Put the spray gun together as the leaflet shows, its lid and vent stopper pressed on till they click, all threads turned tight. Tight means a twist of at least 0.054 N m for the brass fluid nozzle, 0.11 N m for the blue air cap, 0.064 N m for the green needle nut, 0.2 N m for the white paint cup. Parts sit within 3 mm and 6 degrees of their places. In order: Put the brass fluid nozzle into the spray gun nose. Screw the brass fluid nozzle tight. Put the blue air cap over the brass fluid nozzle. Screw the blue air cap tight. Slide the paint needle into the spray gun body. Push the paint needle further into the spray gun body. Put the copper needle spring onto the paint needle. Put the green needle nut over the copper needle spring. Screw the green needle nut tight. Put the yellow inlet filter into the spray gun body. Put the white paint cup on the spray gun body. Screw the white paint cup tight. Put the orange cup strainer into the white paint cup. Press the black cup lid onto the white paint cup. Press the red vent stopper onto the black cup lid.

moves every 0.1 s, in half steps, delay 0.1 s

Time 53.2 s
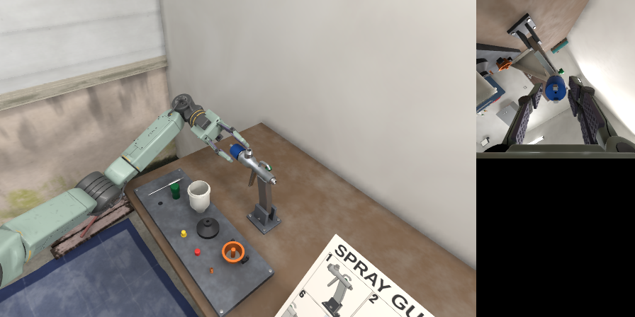C542 R503623393567506426563442552046e411649371

R499502504525476520500
R499502504525476520500
R499502504525478520500
R499504504525478520500
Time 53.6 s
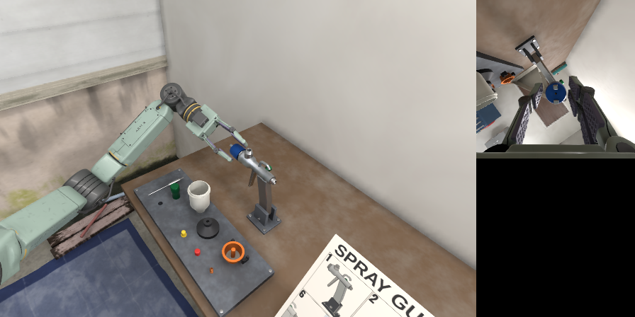C542 R503623394575528441563442552046e402649373

R499504504525478520500e468482511
R501504504525478520500
R502502502525476520500
R502502500525478520500
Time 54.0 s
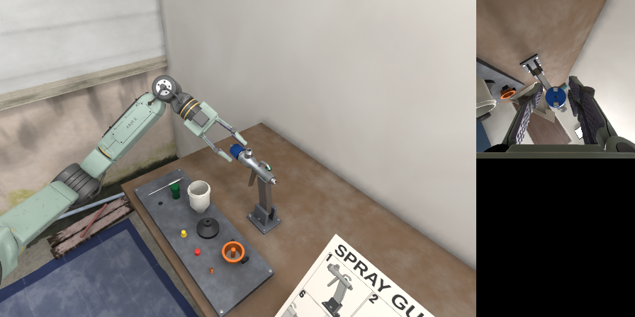C542 R503624395577549460563442552046e396646374

R502504500525478520500
R502504500525478520500
R504504501525476520500
R504504499525476520500e492458513
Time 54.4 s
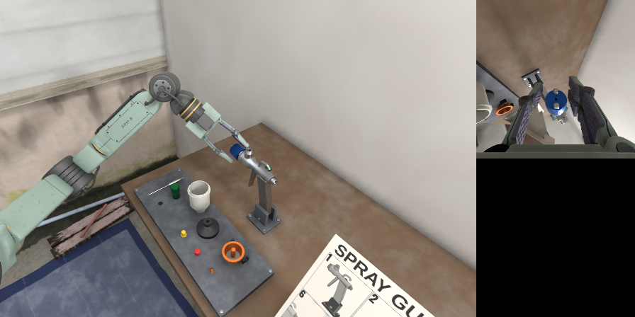C542 R504625395574566483563442552046e393640376

R505504497525478520500
R505504497525478520500
R507504497525478520500
R509506497525478520500
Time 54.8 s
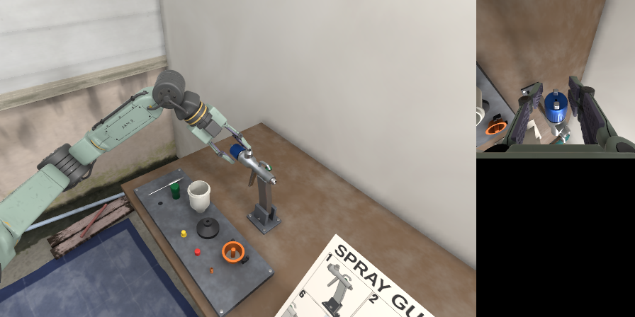C542 R505626394564577508563443552046e392632379

R509504497525478520500
R509504495525478520500
R507506495523478518500
R501512494516486513500
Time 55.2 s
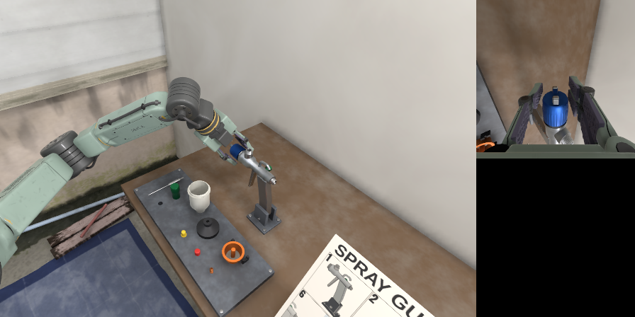C542 R506627394549582531563442552046e397623381

R495512493
R487494490
R480474485
R473462479
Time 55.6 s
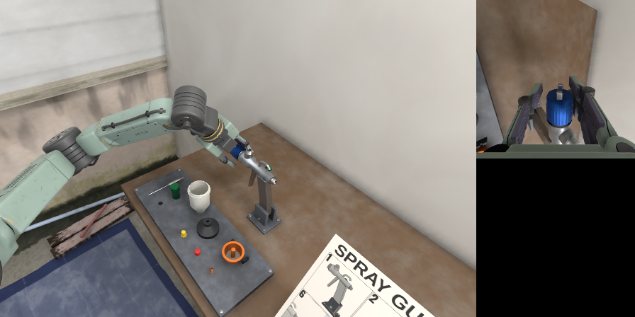C542 R505627392544582537563442552047e399620381

R475460482e489476502
R491468494e498476502
R509480508
R520502515
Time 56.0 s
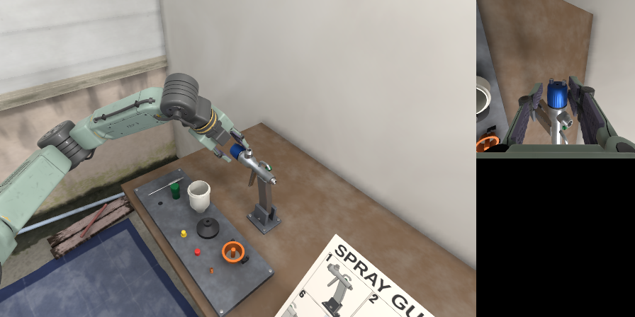C542 R503619390544582537563442552046e398615381

R523528518
R525540520
R523540520
R507532507
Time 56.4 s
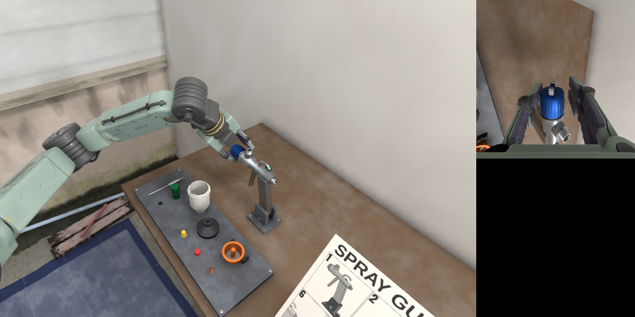C542 R507625393544582536564443552047e401617381

R489522492
R479496482
R475474480
R473460479
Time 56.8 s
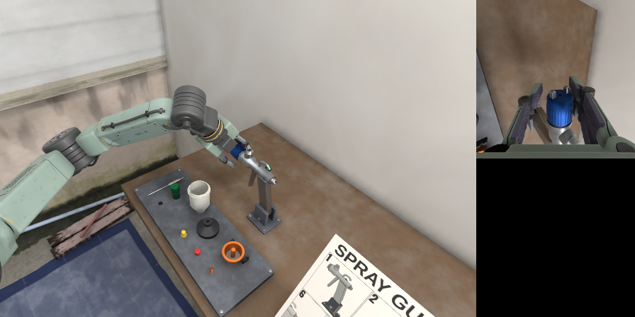C542 R505627392545582537563442552047e399620381

R477462482e491474503
R491468494
R509480508
R520502515
